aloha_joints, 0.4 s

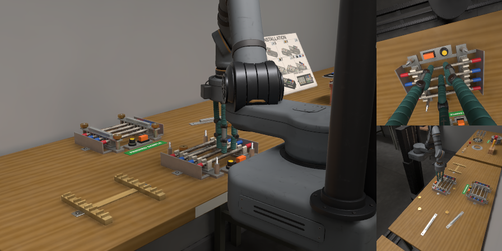R joints -2 45 30 117 -9 39 -83, 462 -215 60, 0 0 -100, -49 87 0, 32. Torso joints 740. Base. Camera -301 732 487, 66 -69 -29, -72 -69 -1
[-0.043, 0.784, 0.515, 2.040, -0.163, 0.680, -1.442, 0.25, 0.740, 0.000, 0.000, 0.000]

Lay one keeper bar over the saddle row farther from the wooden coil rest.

[-0.034, 0.632, 0.528, 1.801, -0.250, 0.957, -1.362, 0.25, 0.740, 0.000, 0.000, 0.000]
